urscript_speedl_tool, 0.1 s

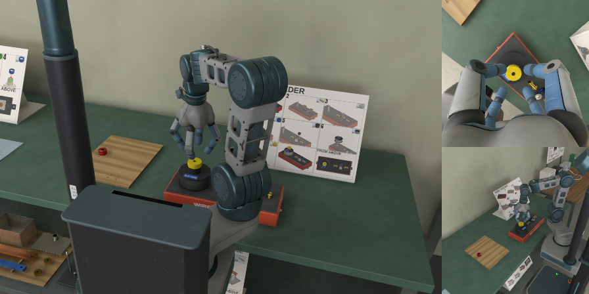R -47 639 1051, 0 100 9, 98 2 -22, 54, tips 0 -37 157, 36 0 157, 0 37 157, -37 0 158. Base. Camera 816, 2 52 86, 100 -5 0

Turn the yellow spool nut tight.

speedl(in_tool([0.054, -0.009, -0.117, 0.11, 0.66, 0.00]), a=5)
rq_move(169)
set_thumb([0.000, 0.000, 0.000])
set_index([0.000, 0.000, 0.000])
set_middle([0.000, 0.000, 0.000])
set_ring([0.000, 0.000, 0.000])
set_base([0.000, 0.000, 0.00])
